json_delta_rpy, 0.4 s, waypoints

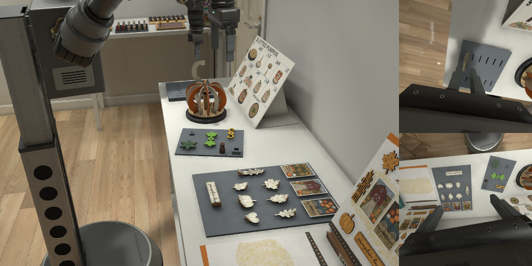R 453 -357 442, 0 0 -100, 0 100 0, 110. L 623 470 156, 0 0 -100, -15 -99 0, 20. Base. Camera 81 -1386 783, 25 84 -48, 96 -29 -2

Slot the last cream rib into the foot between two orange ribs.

{"right": {"position": {"x": 0.0, "y": -0.2, "z": -0.1}}, "left": {"position": {"x": 1.1, "y": 0.0, "z": -38.9}, "rotation": {"roll": 0.0, "pitch": 0.0, "yaw": -0.1}}}
